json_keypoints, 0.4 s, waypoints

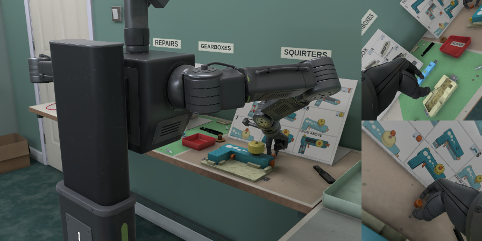R 559 -143 814, 0 0 -100, 100 0 0, 20, tips 12 17 104, 13 62 105, 5 36 63, -8 34 55, -18 33 50. L 401 334 936, 0 0 -100, -97 26 0, 13, tips 13 -21 104, 13 -58 105, 6 -36 62, -9 -33 55, -18 -33 50. Base. Camera -602 -738 1323, 71 64 -29, 67 -74 -1
{"right": {"points": [559.0, -143.1, 933.9, 539.5, -142.8, 813.8, 579.5, -142.9, 813.9], "thumb": [12.5, 16.6, 104.1], "index": [13.0, 61.9, 105.2], "middle": [5.2, 36.5, 62.5], "ring": [-8.2, 33.8, 55.5], "little": [-18.2, 32.6, 50.4]}, "left": {"points": [401.5, 334.1, 1056.5, 385.0, 338.7, 936.5, 417.2, 330.1, 936.4], "thumb": [12.8, -21.1, 104.4], "index": [12.7, -57.9, 105.0], "middle": [5.5, -36.1, 62.5], "ring": [-8.7, -33.5, 55.0], "little": [-18.3, -32.9, 49.8]}, "base": [0.0, 0.0, 0.000]}

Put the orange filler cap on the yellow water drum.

{"right": {"points": [559.0, -143.1, 933.9, 545.6, -142.8, 813.8, 573.3, -142.9, 814.0], "thumb": [12.5, 21.6, 104.2], "index": [12.5, 55.1, 105.3], "middle": [5.2, 36.4, 62.5], "little": [-18.1, 32.6, 50.5]}, "left": {"points": [401.4, 334.0, 1056.6, 384.9, 338.6, 936.6, 417.2, 330.0, 936.5], "index": [12.5, -58.0, 105.0], "middle": [5.2, -36.2, 62.0], "ring": [-8.8, -33.5, 55.1], "little": [-18.1, -32.9, 49.9]}}
